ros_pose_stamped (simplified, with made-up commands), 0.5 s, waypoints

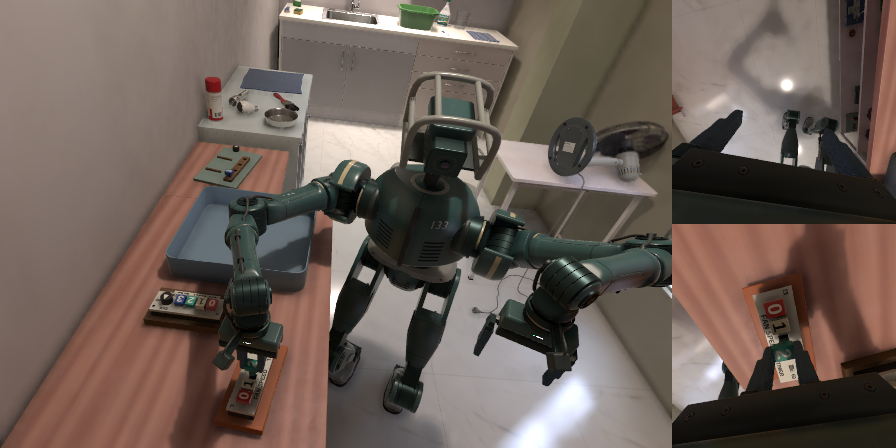R 571 -180 900, 0 0 -100, 26 -96 0, 26. L 418 270 1045, 0 0 -100, 0 -100 0, 110. Base. Camera 932 85 1630, -74 -27 -62, -42 90 12
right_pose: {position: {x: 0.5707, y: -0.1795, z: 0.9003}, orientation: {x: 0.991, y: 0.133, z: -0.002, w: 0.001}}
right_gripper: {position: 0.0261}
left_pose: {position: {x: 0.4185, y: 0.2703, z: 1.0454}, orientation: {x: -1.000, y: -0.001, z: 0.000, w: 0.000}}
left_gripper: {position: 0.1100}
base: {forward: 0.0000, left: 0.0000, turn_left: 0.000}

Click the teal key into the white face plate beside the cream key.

right_pose: {position: {x: 0.5701, y: -0.1796, z: 0.8941}, orientation: {x: 0.991, y: 0.134, z: -0.002, w: 0.001}}
right_gripper: {position: 0.0171}
left_pose: {position: {x: 0.4184, y: 0.2704, z: 1.0453}, orientation: {x: -1.000, y: -0.001, z: 0.000, w: 0.000}}
base: {forward: -0.0002, left: 0.0000, turn_left: 0.000}
